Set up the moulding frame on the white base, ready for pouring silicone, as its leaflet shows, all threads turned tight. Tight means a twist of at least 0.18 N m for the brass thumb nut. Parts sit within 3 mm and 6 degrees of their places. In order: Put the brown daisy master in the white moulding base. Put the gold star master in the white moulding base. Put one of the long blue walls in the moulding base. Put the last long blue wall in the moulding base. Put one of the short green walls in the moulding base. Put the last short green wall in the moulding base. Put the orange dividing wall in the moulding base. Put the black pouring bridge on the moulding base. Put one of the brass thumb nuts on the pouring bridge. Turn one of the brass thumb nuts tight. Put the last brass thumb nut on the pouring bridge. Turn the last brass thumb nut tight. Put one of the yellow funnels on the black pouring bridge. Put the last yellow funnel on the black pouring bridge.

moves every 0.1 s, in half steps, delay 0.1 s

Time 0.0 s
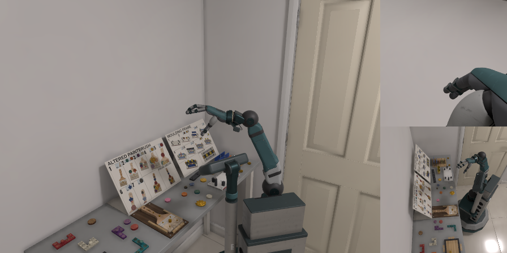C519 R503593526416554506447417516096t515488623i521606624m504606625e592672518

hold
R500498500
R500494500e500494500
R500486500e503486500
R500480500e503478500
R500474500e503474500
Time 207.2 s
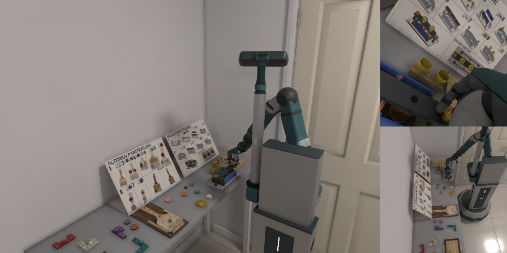C519 R562697623500600500440500580012t515525624i519561624m506543575e615575559

Ri496510502
Ri494513502
Ri493514502
Ri493515502
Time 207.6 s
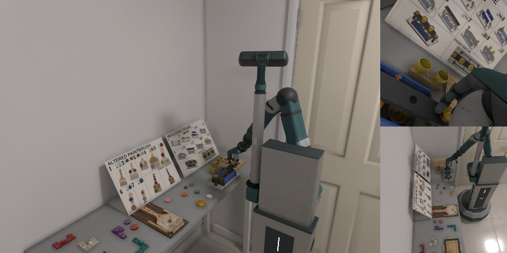C519 R562697623500600500440500580012t515525624i519561624m506543575e615575559

R516500521i492516502
R514502525499506501500i491517501
R513502526i490519501
Ri490520501
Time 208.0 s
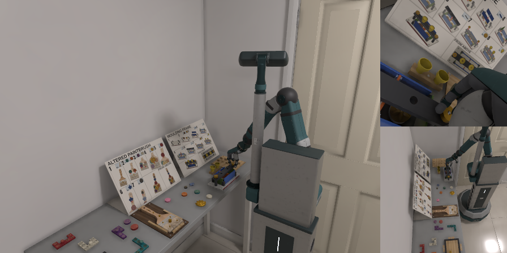C519 R561697623500600500441500580012t515525624i518560624m506543575e614575560

R516500526i489522501
R516500526i489524501
Ri488525501
R516500526i486527501
R514500528i486528500
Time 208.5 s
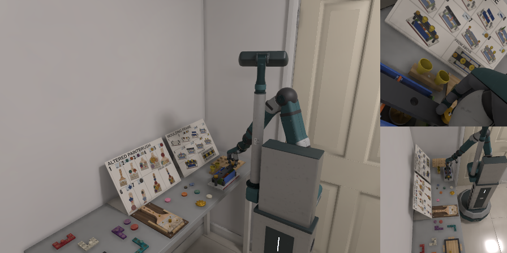C519 R561697623500600499441501580012t515525624i517560624m506543575e614575560

R511500530i486530500
Ri486531500
Ri486534500
Ri485536499
Ri485538499
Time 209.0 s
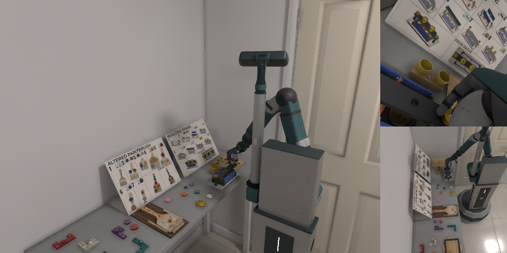C519 R561697623500600499441501581011t515525624i516560624m506543575e614575560

R514500530501504501500i485539498
R510500532i485540498
R506500533i485541497
R507500531501504501500i485542497
hold
R508502512i498494500
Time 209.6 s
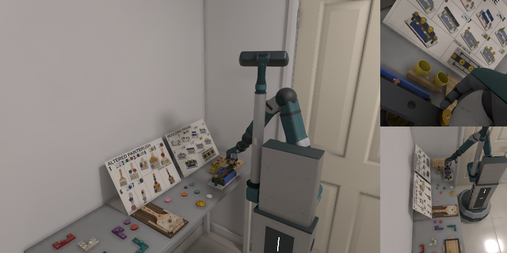C519 R561697627500600500441500581030t515525624i511597624m506543575e614575561

R501496499i503472502
R500498500i504471501
R501500507i503483499
R501500510501500499500
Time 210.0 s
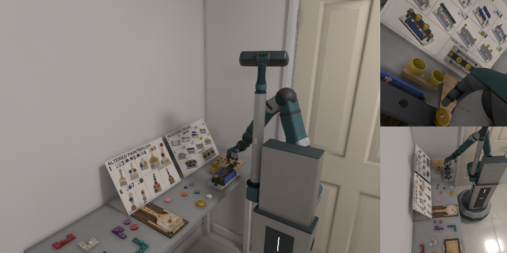C519 R561697627500600500442500581019t515525624i514574625m506543574e614576562

R493500504501496499500i500496500
R482500492500494500500
R481500479500494500500
R490500471500494500500
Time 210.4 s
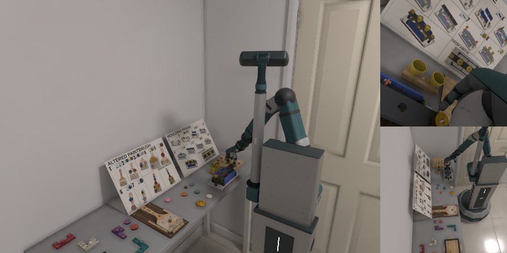C519 R559697627500600500440500580016t515525624i515569625m506543574e613576561

R500500470500494500500
R508500476
R514500482500500500500
R515500489500502500500
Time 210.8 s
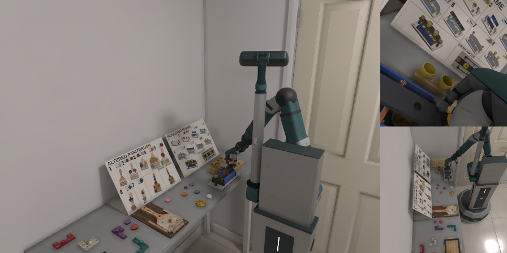C519 R559697621500600501437500578016t515525624i515569625m506543574e614575559

R515500502500504500500
R515500516500506500500
R512500522500506500500
R512500522499506499500
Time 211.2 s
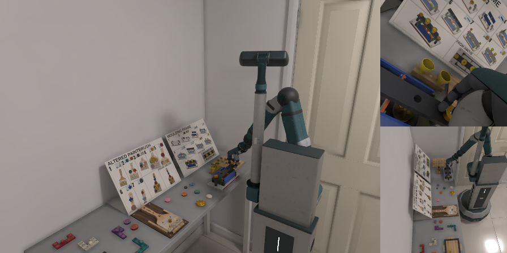C519 R562697622500600501439500579015t515525624i517566625m506543574e615575559

R515500522i498504500
R515500522500504500500i498506501
R516500521i496508501
Ri495510502
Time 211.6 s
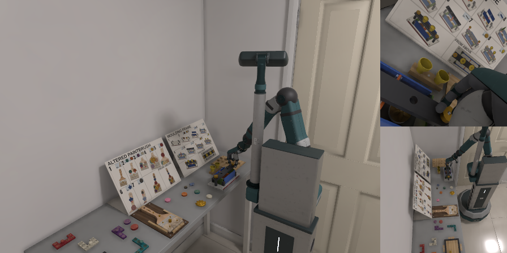C519 R562697623501600500440501580012t515525624i519562624m506543574e614575559

Ri494512502
Ri493513502
Ri493514501
R515500522500506503500i492515501
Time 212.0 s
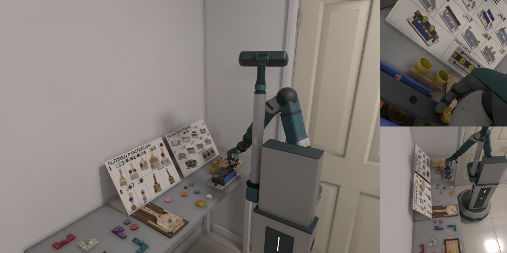C519 R562697623501600500440500580013t515525624i519562625m506543574e615575559

R513500526500508503500i491516501
Ri491517501
R514500525i490519502
Ri490521502
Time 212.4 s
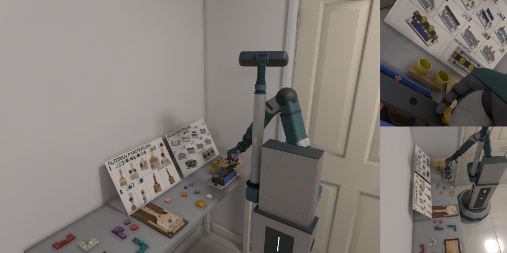C519 R561697623500600500441500581012t515525624i518561624m506543574e614575560

Ri489523501
R516500526i488524501
R514500528500504500500i487525500
R510500529i486527500
Ri486528500
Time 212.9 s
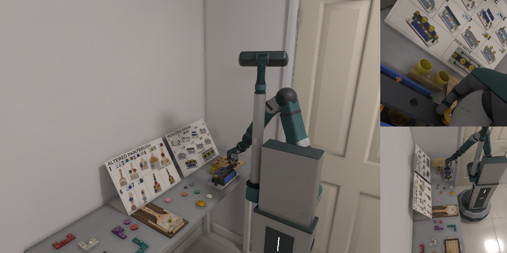C519 R561697623500600499441501580012t515525624i516560624m506543574e614575560

R514498528i486531500
Ri486533500
Ri486534500
R514498528i485536499
R512498527i485538499
R509498530i485539498
Ri485539498
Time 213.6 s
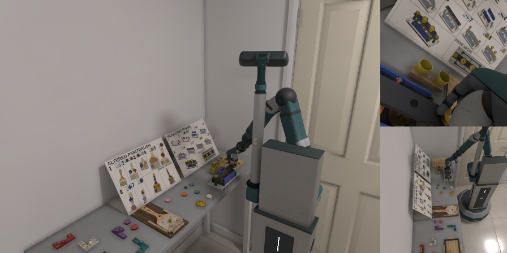C519 R560697624500600499441501581016t515525624i514568626m506543575e614575561

R509502513500502500500i497500499
R501498499i503475501
Ri504473501
Ri503483499
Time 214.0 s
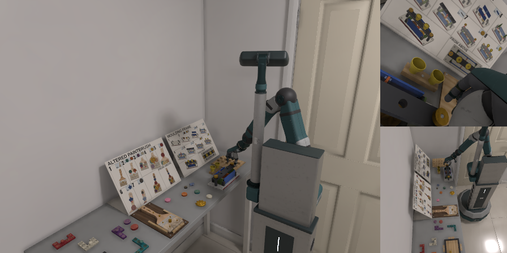C519 R561697627500600500442500581022t515525624i513581626m506543574e614575561

hold
Ri500496500
R503500506
R504500510i500497500
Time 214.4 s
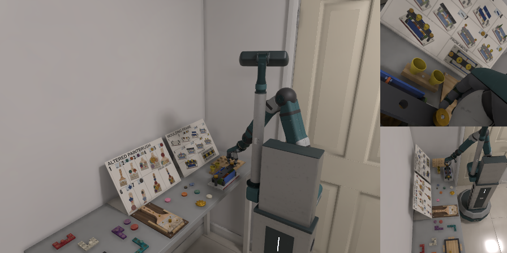C519 R561697627500600500442500581017t515525624i515571625m506543574e614575561

R491500502500498500500i500497500
R481500491500494500500i500499500
R481500479500492500500
R490500471500492500500
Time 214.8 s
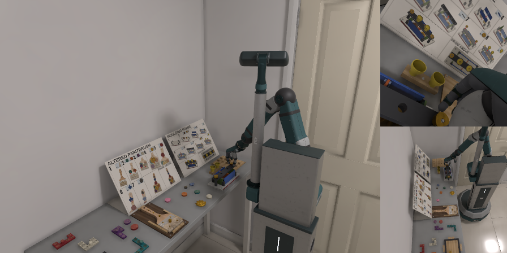C519 R559697627500600500440500580016t515525624i515568626m506543574e613576561

R500500470
R508500476
R514500482
R518500487500502500500
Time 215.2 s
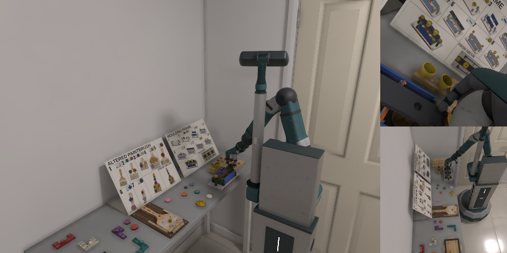C519 R559697621500600500438500578016t515525624i515568626m506543574e614575558

R517500501500504500500
R516500515500506500500
R513500520500506500500
R512500522500506500500
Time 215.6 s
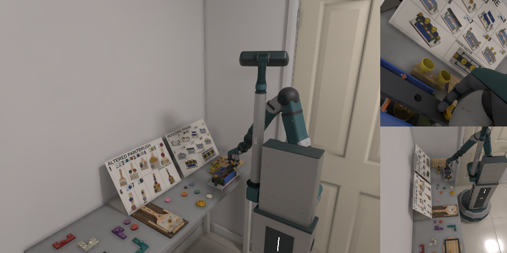C519 R562697622500600500440500580015t515525624i517566625m506543574e615574558

R512500522i498503500
R515500522500504500500i497506500
Ri496508501
R515500519i495510501
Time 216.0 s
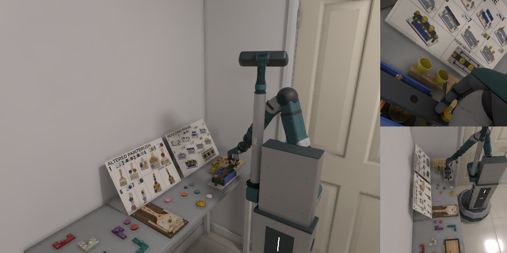C519 R562697623500600500440500580012t515525624i519561624m506543574e615575559

Ri494512501
Ri493513502
Ri492515502
R515500522499506501500i492516502
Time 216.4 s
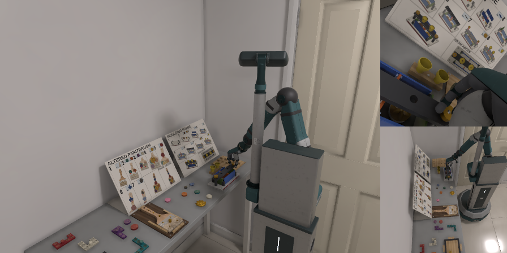C519 R562697623500600500440500580012t515525624i519562624m506543574e615575559

R512500525i491517501
Ri491518501
Ri490520501
Ri489522502
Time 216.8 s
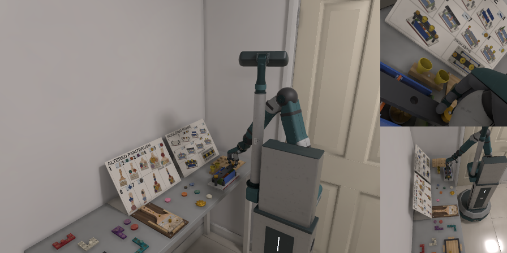C519 R561697623500600500441501581012t515525624i517561624m506543574e614575560

Ri488523501
Ri487525501
R514500528i487525500
R511500530i486527500
R511500530i486528500
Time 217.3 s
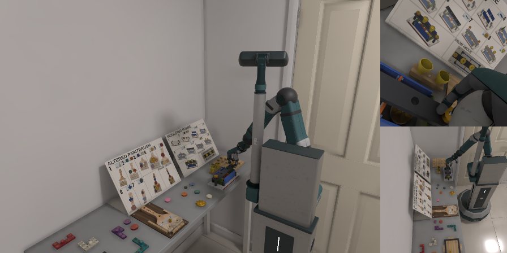C519 R561697623500600499441501580012t515525624i516561624m506543574e614575560

Ri486531500
Ri486533500
Ri486535499
Ri486536499
R511498530501504501500i486538499
R510498529i486539498
Ri486540498
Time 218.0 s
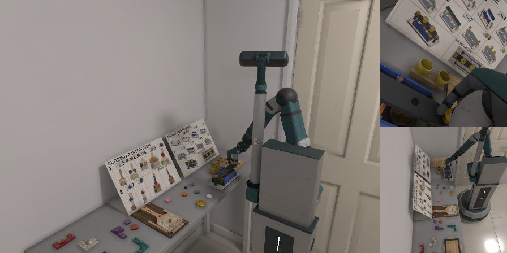C519 R561697623500600499440501580012t515525624i516560624m506543574e614575560

Ri486540497
Ri486541497
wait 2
R509500524501502501500
R506500519i487541497
R500498511501500501500
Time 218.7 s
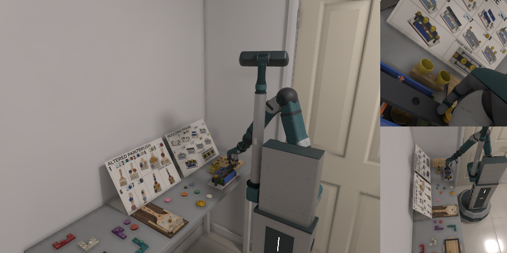C519 R561697622500600499440501580013t515525624i515564625m506543575e614575559

R491496508501498501500
R493498510
R499500499i501481502
R500498497500500500500i504469503
